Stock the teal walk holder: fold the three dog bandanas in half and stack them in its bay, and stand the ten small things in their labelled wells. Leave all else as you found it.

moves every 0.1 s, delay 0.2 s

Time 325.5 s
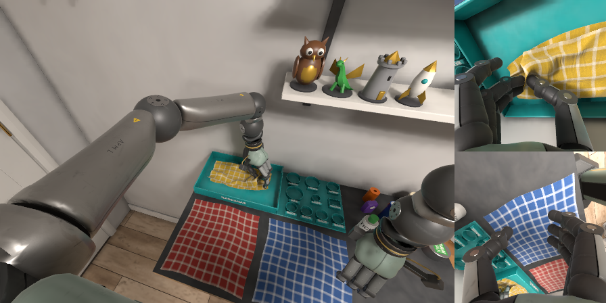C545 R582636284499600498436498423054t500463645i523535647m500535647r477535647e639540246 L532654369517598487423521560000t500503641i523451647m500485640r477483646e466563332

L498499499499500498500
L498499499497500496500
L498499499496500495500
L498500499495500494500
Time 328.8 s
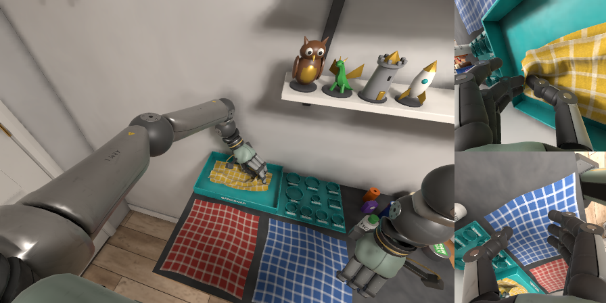C545 R582636284499600498436498423054t500463645i523535647m500535647r477535647e639540246 L532654369553577465442564550000t500502641i523451647m500485640r477483646e460573331

L500498499510500504500
L500498499510499504500
L500497498510499504500
L500497498510500505500
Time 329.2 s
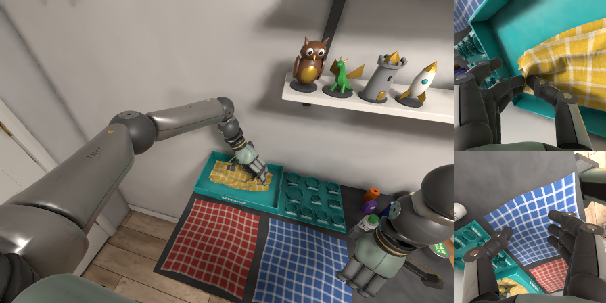C545 R582636284499600498436498423054t500463645i523535647m500535647r477535647e639540246 L532653369548585477438551559000t500502641i523451647m500485640r477483646e449572332

L500497499509502505500
L500498499508503504500
L500498500507505504500
L499498501506507504500
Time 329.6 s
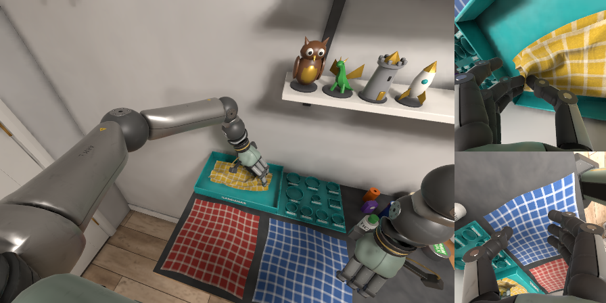C545 R582636284499600498436498423054t500463645i523535647m500535647r477535647e639540246 L532653369541590489435538566000t500502641i523451647m500485640r477483646e446571333

L499498500506508504500
L499498500506508504500
L500498500506509505500
L500498501506509505500
